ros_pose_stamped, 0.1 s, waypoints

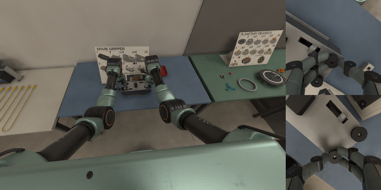R 612 -104 895, 0 0 -100, 74 -67 0, 15, tips 0 -16 144, 12 15 146, -12 17 146. L 611 106 895, 0 0 -100, -51 86 0, 15, tips 0 16 144, 12 -16 146, -12 -16 146. Base. Camera 125 -6 1530, 54 -5 -84, -10 -100 0
right_pose: {position: {x: 0.6117, y: -0.1044, z: 0.8953}, orientation: {x: -0.914, y: -0.405, z: -0.002, w: 0.001}}
right_gripper: {position: 0.0147}
right_thumb: {thumb_x: 0.0000, thumb_y: -0.0157, thumb_z: 0.1441}
right_index: {index_x: 0.0115, index_y: 0.0153, index_z: 0.1456}
right_middle: {middle_x: -0.0115, middle_y: 0.0169, middle_z: 0.1458}
left_pose: {position: {x: 0.6112, y: 0.1058, z: 0.8949}, orientation: {x: -0.265, y: 0.964, z: -0.002, w: 0.001}}
left_gripper: {position: 0.0148}
left_thumb: {thumb_x: 0.0000, thumb_y: 0.0158, thumb_z: 0.1445}
left_index: {index_x: 0.0115, index_y: -0.0164, index_z: 0.1459}
left_middle: {middle_x: -0.0115, middle_y: -0.0156, middle_z: 0.1455}
base: {forward: 0.0000, left: 0.0000, turn_left: 0.000}

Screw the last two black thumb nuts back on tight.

right_pose: {position: {x: 0.6118, y: -0.1056, z: 0.8962}, orientation: {x: -0.998, y: -0.065, z: -0.001, w: 0.000}}
right_gripper: {position: 0.0008}
right_thumb: {thumb_x: 0.0000, thumb_y: 0.0055, thumb_z: 0.1325}
right_index: {index_x: 0.0115, index_y: -0.0015, index_z: 0.1387}
right_middle: {middle_x: -0.0115, middle_y: -0.0017, middle_z: 0.1379}
left_pose: {position: {x: 0.6132, y: 0.1061, z: 0.8956}, orientation: {x: 0.085, y: 0.996, z: 0.001, w: 0.002}}
left_gripper: {position: 0.0010}
left_thumb: {thumb_x: 0.0000, thumb_y: -0.0082, thumb_z: 0.1323}
left_index: {index_x: 0.0115, index_y: 0.0025, index_z: 0.1379}
left_middle: {middle_x: -0.0115, middle_y: 0.0012, middle_z: 0.1391}
base: {forward: 0.0004, left: 0.0003, turn_left: 0.000}
